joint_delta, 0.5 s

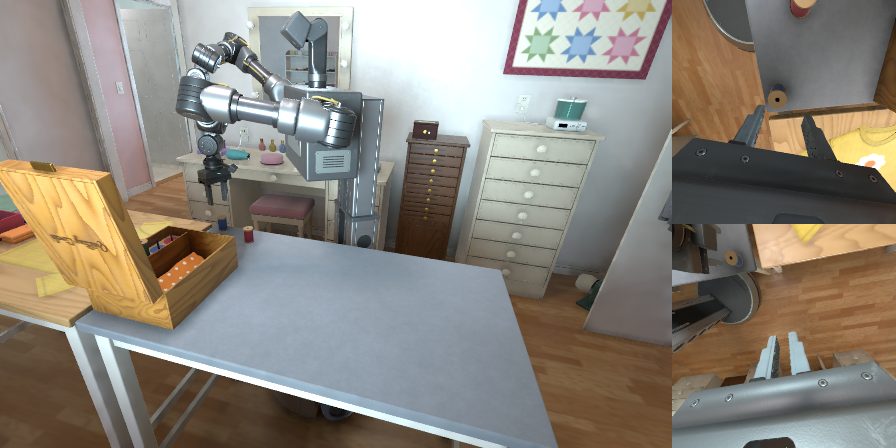R joints 137 42 -122 124 -73 29 107, 429 -300 332, 0 1 -100, 87 -50 0, 15. L joints 101 -15 -110 94 -67 9 146, 409 -87 129, 1 0 -100, 80 60 1, 52. Torso joints 779. Base. Camera 375 1159 590, -30 -85 -42, -95 32 3

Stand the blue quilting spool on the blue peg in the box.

R501502500501500500500500 L460478473474518470469500 B500500500
